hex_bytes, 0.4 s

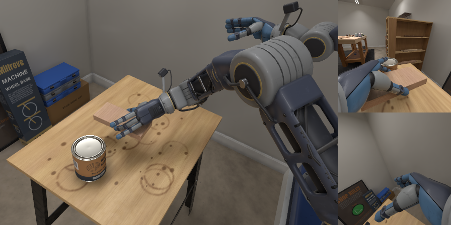R 202 238 639, -93 34 13, 13 -2 99, 81, tips 13 -10 103, 18 89 104, 3 90 105, -11 90 102. L -60 499 539, -75 60 28, 43 12 90, 79, tips 14 -12 107, 22 -120 83, -3 -89 106, -15 -122 82. Camera 614, 10 65 75, 99 -14 0

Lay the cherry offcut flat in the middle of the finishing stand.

7FF8027FE7FF8008000008008008008008008008008008008008008005BDA45956829811840341800800800800800800800800800800800800
